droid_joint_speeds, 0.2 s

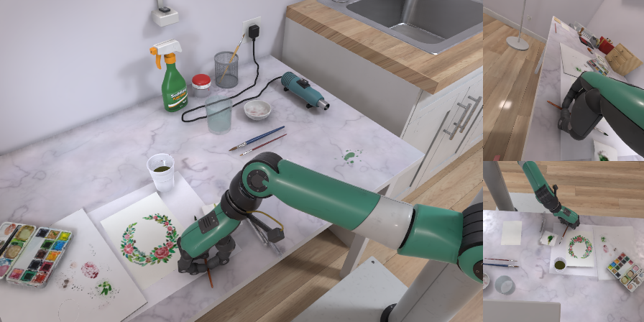R joints 62 -10 102 26 -65 -48, 364 -323 -1, 0 0 -100, 94 -34 0, 0, tips 24 48 133, 28 67 135, 9 54 88. Camera 548 33 721, -43 -56 -71, -80 60 1

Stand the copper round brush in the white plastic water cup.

[0.02, 0.01, 0.12, 0.01, -0.11, 0.09, 1.00, 0.000, 0.000, 0.000, 0.000, 0.000, 0.000, 0.000, 0.000, -0.006]
